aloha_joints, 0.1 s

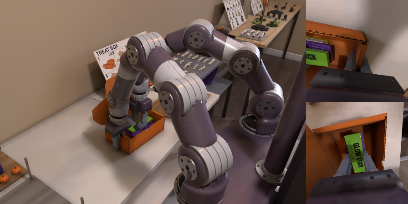R joints -22 38 19 81 0 42 -69, 482 -18 859, -1 0 -100, -100 -2 1, 38. L joints -12 38 17 97 -2 24 15, 476 108 823, 8 0 -100, -2 100 0, 13. Torso joints 658. Base. Camera -140 624 1526, 55 -64 -53, -74 -67 4
[-0.201, 0.657, 0.303, 1.691, -0.039, 0.414, 0.255, 0.14, -0.385, 0.661, 0.337, 1.418, 0.001, 0.734, -1.204, 0.40, 0.658, 0.000, 0.000, 0.000]

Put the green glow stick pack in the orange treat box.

[-0.201, 0.657, 0.303, 1.690, -0.039, 0.416, 0.257, 0.10, -0.384, 0.670, 0.348, 1.420, 0.003, 0.706, -1.205, 0.30, 0.658, 0.000, 0.000, 0.000]
